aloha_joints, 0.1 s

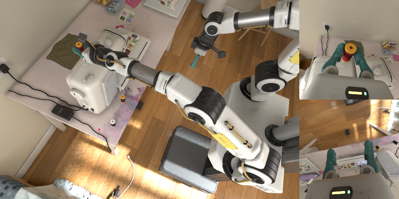R joints -8 -4 -10 129 -1 55 -1, 355 -190 316, 0 0 -100, 0 100 0, 72. L joints -9 57 5 51 -45 3 -138, 784 41 380, 92 -17 -34, -18 -98 0, 20. Torso joints 690. Camera 413 401 950, 7 -44 -90, -91 -39 12
[-0.151, 0.990, 0.082, 0.893, -0.790, 0.046, -2.409, 0.28, -0.148, -0.065, -0.182, 2.249, -0.014, 0.957, -0.025, 1.00, 0.690]

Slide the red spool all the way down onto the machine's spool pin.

[-0.172, 1.000, 0.039, 0.898, -0.780, 0.025, -2.386, 0.24, -0.148, -0.065, -0.182, 2.249, -0.014, 0.957, -0.025, 1.00, 0.691]
